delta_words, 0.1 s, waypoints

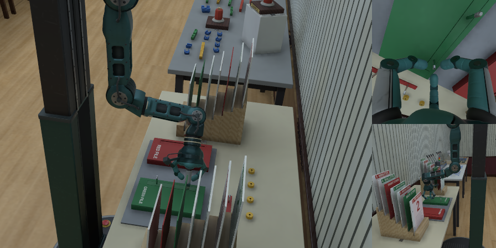R 68 1102 1226, -4 100 -2, 6 3 100, 30, tips 0 -23 137, 20 12 136, -20 12 137. Base. Camera 1900, 3 57 82, 100 -6 0

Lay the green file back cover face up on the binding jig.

R right 6 up 54 away 23 tipnear 1 ccw 6 tipright 1 open 1t500499500i500500500m500500500 B500500500
